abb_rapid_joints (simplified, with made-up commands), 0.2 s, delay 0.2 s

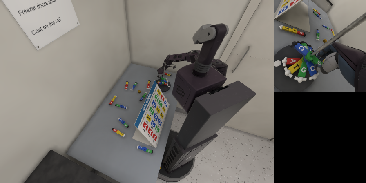R joints 70 28 -105 50 135 -57 -97, 530 -124 859, 0 0 -100, -13 99 0, 14, tips 13 25 104, 20 51 105, 5 51 105, -9 35 47, -18 35 42. Torso joints 760. Base. Camera -266 433 1752, 61 -22 -76, -39 -92 -5
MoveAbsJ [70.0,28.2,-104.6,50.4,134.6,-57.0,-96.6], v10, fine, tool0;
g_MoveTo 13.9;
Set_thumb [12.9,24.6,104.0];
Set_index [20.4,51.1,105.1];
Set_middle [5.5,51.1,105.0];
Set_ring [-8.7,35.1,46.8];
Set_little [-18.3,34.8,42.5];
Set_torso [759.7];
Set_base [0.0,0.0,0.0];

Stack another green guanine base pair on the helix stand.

g_MoveTo 21.2;
Set_thumb [12.8,19.5,104.4];
Set_index [20.4,56.3,105.1];
Set_middle [5.7,56.2,105.2];
Set_ring [-8.9,35.3,46.7];
Set_little [-17.9,34.9,42.4];
